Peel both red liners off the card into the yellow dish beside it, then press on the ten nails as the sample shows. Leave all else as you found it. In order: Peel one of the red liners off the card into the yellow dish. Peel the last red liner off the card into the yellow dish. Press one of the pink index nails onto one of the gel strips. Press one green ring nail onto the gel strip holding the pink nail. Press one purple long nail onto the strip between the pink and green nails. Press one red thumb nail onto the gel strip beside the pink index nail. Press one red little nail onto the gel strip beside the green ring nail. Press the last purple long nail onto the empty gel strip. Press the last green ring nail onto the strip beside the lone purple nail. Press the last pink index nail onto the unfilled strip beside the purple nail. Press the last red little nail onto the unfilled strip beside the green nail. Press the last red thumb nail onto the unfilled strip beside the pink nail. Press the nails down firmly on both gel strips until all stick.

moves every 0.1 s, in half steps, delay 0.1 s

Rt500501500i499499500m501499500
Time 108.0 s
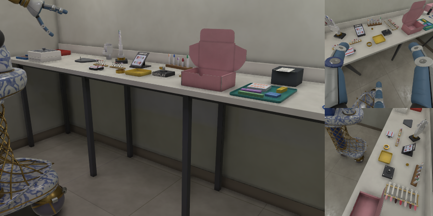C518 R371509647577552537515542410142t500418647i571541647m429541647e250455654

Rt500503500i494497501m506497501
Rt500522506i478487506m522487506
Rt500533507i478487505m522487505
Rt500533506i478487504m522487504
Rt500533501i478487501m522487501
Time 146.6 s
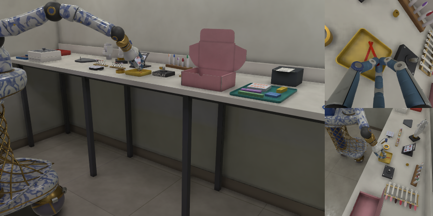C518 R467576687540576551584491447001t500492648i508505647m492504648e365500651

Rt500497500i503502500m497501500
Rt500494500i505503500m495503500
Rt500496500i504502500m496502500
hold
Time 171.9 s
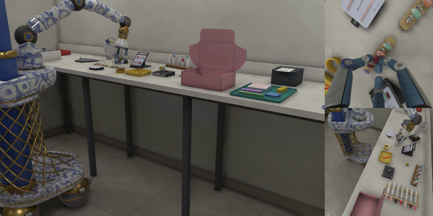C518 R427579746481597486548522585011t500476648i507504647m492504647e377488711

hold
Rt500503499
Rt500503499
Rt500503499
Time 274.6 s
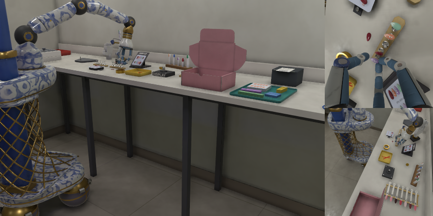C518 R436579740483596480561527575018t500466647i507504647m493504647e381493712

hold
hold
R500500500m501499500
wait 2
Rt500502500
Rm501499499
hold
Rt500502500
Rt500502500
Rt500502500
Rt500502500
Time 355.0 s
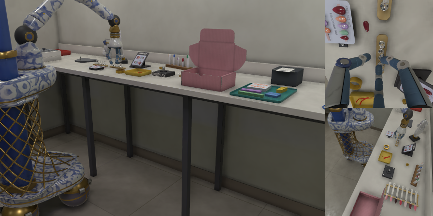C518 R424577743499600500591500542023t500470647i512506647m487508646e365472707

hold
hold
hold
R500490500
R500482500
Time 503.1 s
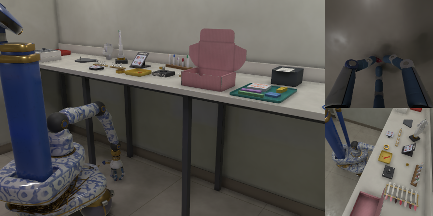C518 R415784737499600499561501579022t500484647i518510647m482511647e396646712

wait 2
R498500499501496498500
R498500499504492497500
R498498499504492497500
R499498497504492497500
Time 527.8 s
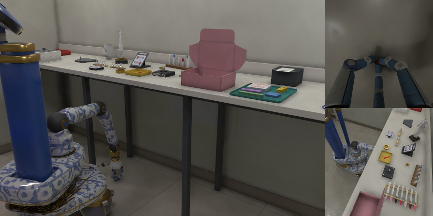C518 R415785737502600503543496590008t500482647i508505647m492504647e398645711

Rt500498500
hold
hold
Rt500499500
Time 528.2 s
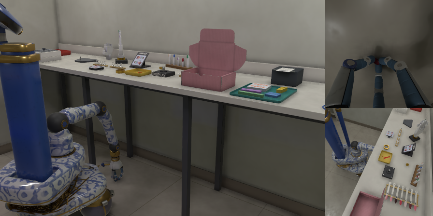C518 R415785737502600503543496590008t500481646i508504647m493504647e398646711

Rt500501501
Ri499501500
hold
hold
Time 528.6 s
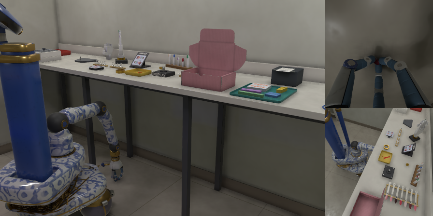C518 R415784737502600503543497590007t500482647i507505647m493504647e398645711

hold
Ri500499500
hold
hold
hold
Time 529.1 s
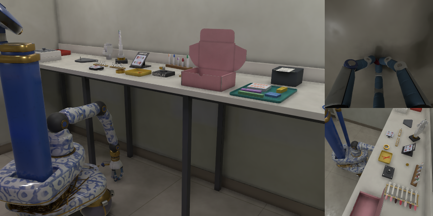C518 R415784737502600503543497590007t500482647i508504647m493504647e398645711

hold
hold
R500502500
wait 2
R499502497
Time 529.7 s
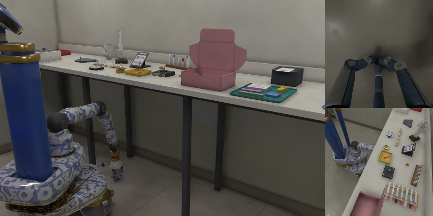C518 R415784737502600503543497590007t500482647i508504647m493504647e398645711

hold
hold
hold
Ri500501500
hold
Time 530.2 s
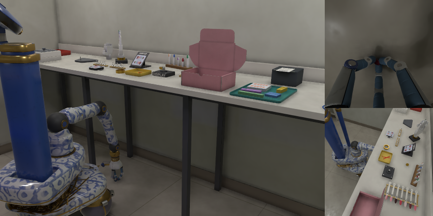C518 R415784737502600503543496590007t500483647i508504647m493504647e398645711

hold
hold
R500500500
Rt500501501
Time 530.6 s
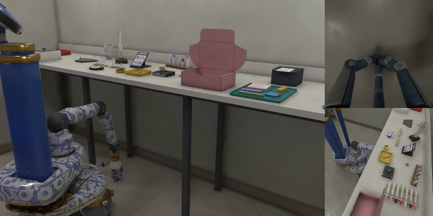C518 R415785737502600503543496590007t500483647i508504647m493504647e398645711

hold
Ri499499499
hold
hold
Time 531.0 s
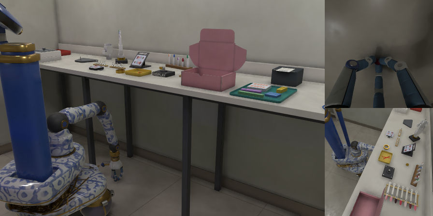C518 R415784736502600503543497590006t500484648i508504647m493504647e398645711

hold
hold
hold
hold
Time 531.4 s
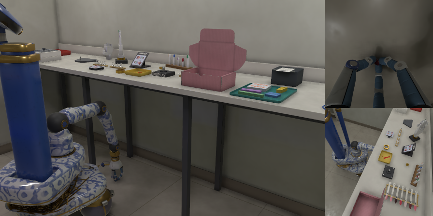C518 R415784736502600503543497590006t500484648i507504647m493504647e398645711

hold
hold
R500502500
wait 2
R498502499
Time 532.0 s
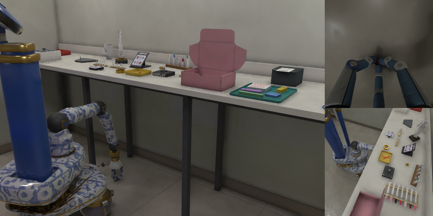C518 R415784736502600503543497590006t500484648i507504647m493504647e398645711

R499502497
hold
hold
R498500499
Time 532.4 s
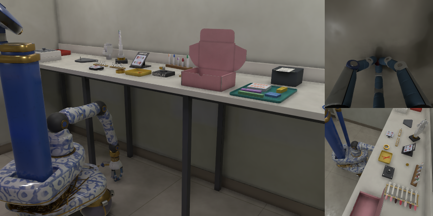C518 R415784736502600503543496590005t500485647i507504647m493504647e398645711

hold
R500500500
Rt500499500
hold
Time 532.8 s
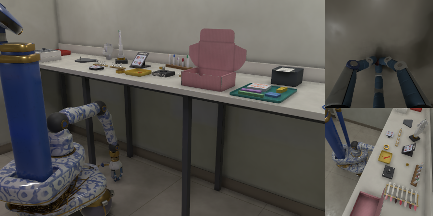C518 R415784736502600503543496590005t500485647i507504647m493504647e398645711

hold
Rt500501501
hold
hold
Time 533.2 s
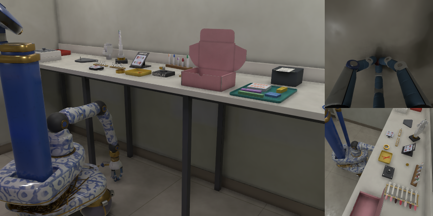C518 R415784736502600503543496590005t500486648i507504647m493504647e398645711

hold
hold
hold
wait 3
R500502500
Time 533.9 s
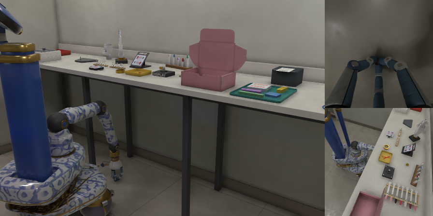C518 R415784736502600503543497590005t500486648i507504647m493504647e398645711

hold
hold
R501502498
hold
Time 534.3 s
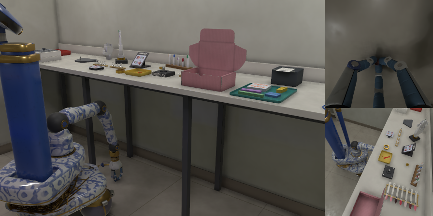C518 R415784736502600503543497590004t500486648i507504647m493504647e398645711

hold
R500500500
R499500497
hold
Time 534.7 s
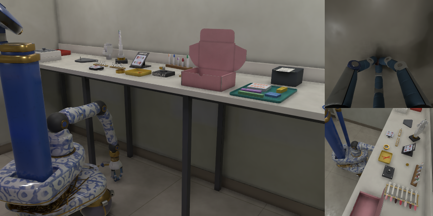C518 R415784736502600503543496590004t500487648i507504647m493504647e398645711

hold
hold
hold
hold
R500500500
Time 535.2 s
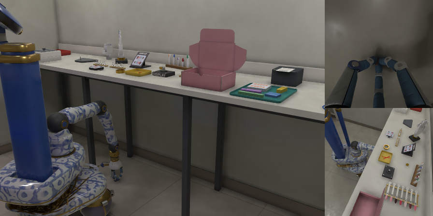C518 R415784735502600503543496590004t500487648i507504647m493504647e398645711

hold
R500498500
hold
hold
R500498500
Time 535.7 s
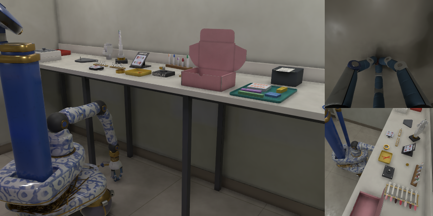C518 R415784735502600503543496590004t500486648i507504647m493504647e398644711

hold
R500496500
hold
hold
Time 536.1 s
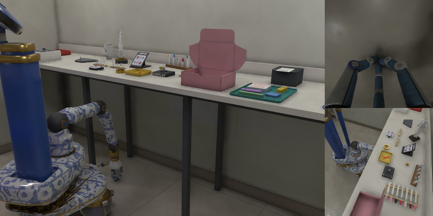C518 R415784735502600503543496590004t500486648i507504647m493504647e398644711

hold
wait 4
R500488500
R500476500
R503466499
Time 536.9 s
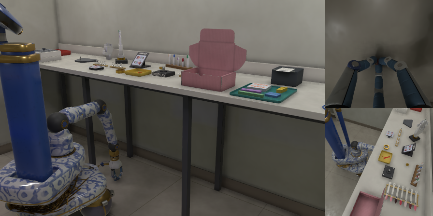C518 R415781735502600503543496590004t500486648i507504647m493504647e398641711

R507464495
R517462489497502501500
R527462482496506503500
R537460476496508503500
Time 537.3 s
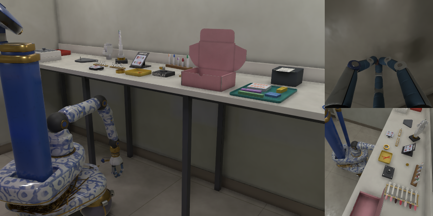C518 R418773733501600502545497589004t500486648i507504647m493504647e401634709

R547460470496508503500
R555464463497510501500
R560472459497512501500
R565480453499514502500
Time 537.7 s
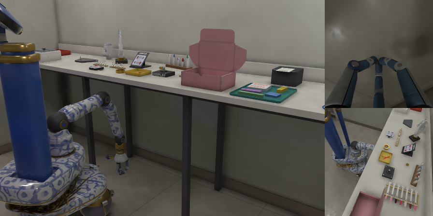C518 R429766726500600500551499586004t500486648i507504647m493504647e408627703

R570488444499514502500
R570490435500516500500
R566492428500520500500
R563492422500524500500
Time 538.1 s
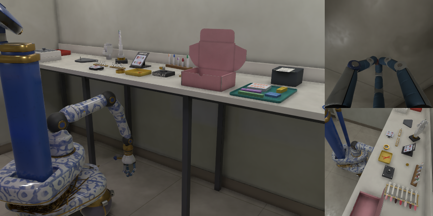C518 R444764713500600501562500579004t500486648i507504647m493504647e419625693

R561492417498524499500
R558492413498524499500
R558492410500524500500
R557490412500524500500
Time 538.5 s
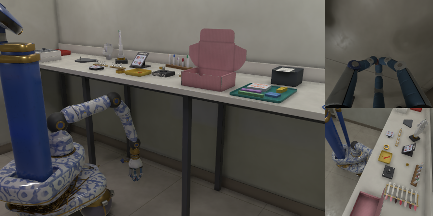C518 R456762695500600500575500567004t500486648i507504647m493504647e428624681

R558490413500524500500
R558492413500524500500
R558492410500524500500
R551490409498524499500
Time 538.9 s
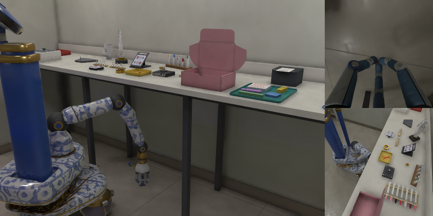C518 R469760676500600501585500552004t500486648i507504647m493504647e435624667

R545490404498524499500
R534488403500524500500
R525488400500524500500
R515488397500524500500e510492442
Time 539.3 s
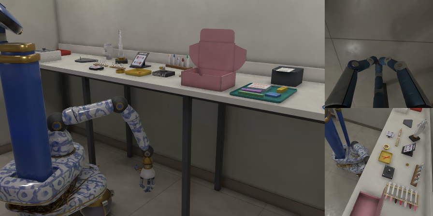C518 R477758656500600500593500537004t500486648i507504647m493504647e439623654

R510490395500524500500e507492443
R509488396500524500500e506492436
R509486396498524499500
R509488396498524499500
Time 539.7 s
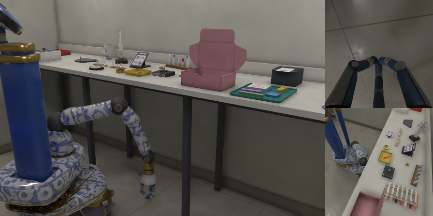C518 R479755633500600500598500519004t500486648i507504647m493504647e440621640

R509488396500522500500
R507488395500524500500
R508488394500524500500
R501488394500524500500
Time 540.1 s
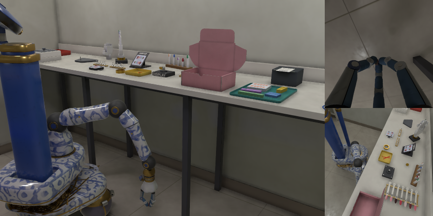C518 R481753611500600500600500502004t500486648i507504647m493504647e440621627

R493488397500524500500
R481488398498524499500
R471488399498524499500
R465488403500524500500
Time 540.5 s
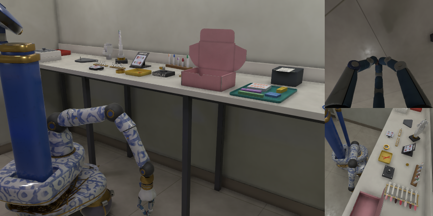C518 R477751589500600500599500485004t500486648i507504647m493504647e437621614

R459488405500524500500
R458488404500524500500
R458490404499524502500
R458490404499524502500
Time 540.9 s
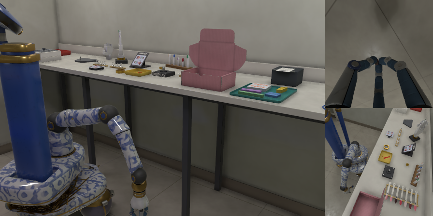C518 R469748569500600500595500467004t500486648i507504647m493504647e432620601

R458490406500522500500
R457488408500522500500
R463490415498520499500
R472492436498516499500
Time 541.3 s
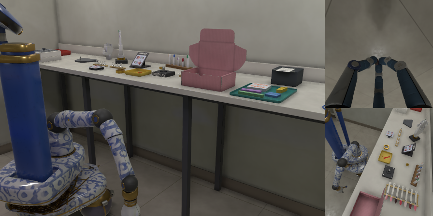C518 R459746548500600500587500451004t500486648i507504647m493504647e427621591

R483494459500510500500
R490496479500506500500
hold
hold
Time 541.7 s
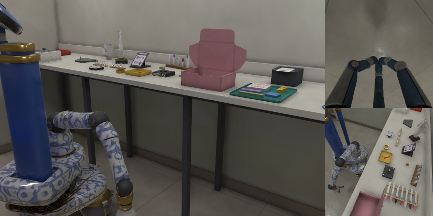C518 R458745544500600500586500448004t500486648i507504647m493504647e425622588

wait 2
R500492500e503494504
R500484500e503484504
R500476500e502476501
R500468500e500468500
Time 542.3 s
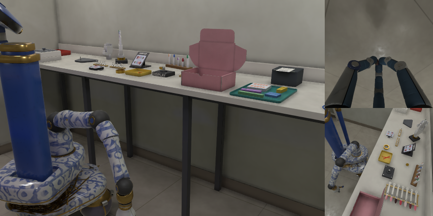C518 R458742544500600500586500448004t500486648i507504647m493504647e425619588

R500460500e500460500
R502454501e500454500
R502448501e499448502
R500440500e498442504
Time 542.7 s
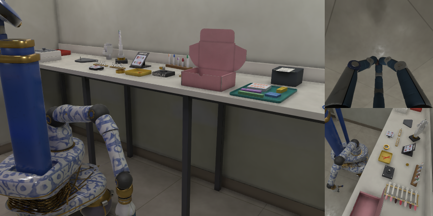C518 R458734544500600500586500448004t500486648i507504647m493504647e425610589

R497446501e499448502
R500454500e500456500
R500458500e500458500
R500456500e500458500
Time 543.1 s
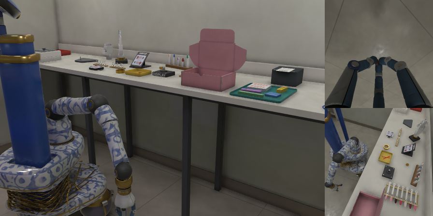C518 R458723544500600500586500448004t500486648i507504647m493504647e425599589

R500458500e500460500
R500460500e500462500
R500464500e500464500
R500464500e500464500
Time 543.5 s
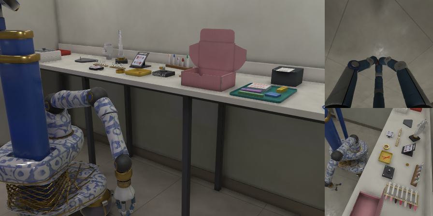C518 R458714544500600500586500448004t500486648i507504647m493504647e425591589

R500462500e500462500
R500460500e500460500
R500460500e500460500
R500460500e500460500
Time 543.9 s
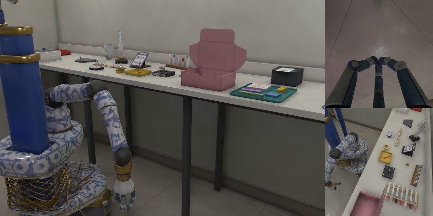C518 R458706544500600500586500448004t500486648i507504647m493504647e425583589

R500460500e500462500
R500464500e500464500
R500466500e500464500
R500460500e500460500
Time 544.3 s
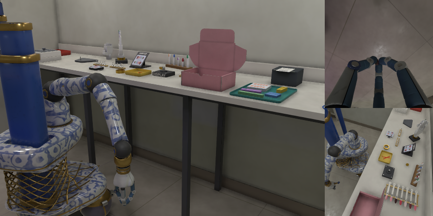C518 R458699544500600500586500448004t500486648i507504647m493504647e425575589

R500458500e500458500
R500454500e500456500
R502458501e500458500
R500458500e500458500
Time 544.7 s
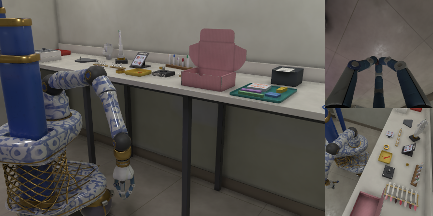C518 R458689544500600500586500448004t500486648i507504647m493504647e425566589

R500458500e500458500
R500456500e500456500
R500456500e500456500
R500456500e500456500
